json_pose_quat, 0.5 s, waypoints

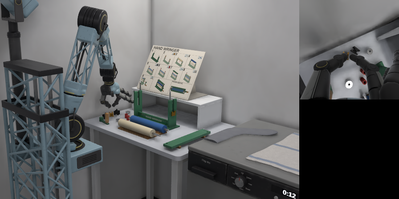R 595 306 79, 35 32 -88, 86 -49 17, 5, tips 0 -17 176, 30 125 156, 0 11 178, -30 124 157. Camera -938 -1503 754, 69 67 -26, 70 -72 0
{"arm": {"position": [0.595, 0.306, 0.079], "rotation": [0.046, -0.827, -0.505, -0.242], "gripper": 0.005, "thumb": [0.000, -0.017, 0.176], "index": [0.030, 0.125, 0.156], "middle": [0.000, 0.011, 0.178], "ring": [-0.030, 0.124, 0.157]}}

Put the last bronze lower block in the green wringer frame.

{"arm": {"position": [0.594, 0.308, 0.071], "rotation": [0.047, -0.850, -0.490, -0.189], "gripper": 0.023, "thumb": [0.000, -0.026, 0.176], "index": [0.030, 0.124, 0.156], "middle": [0.000, 0.024, 0.178], "ring": [-0.030, 0.125, 0.157]}}
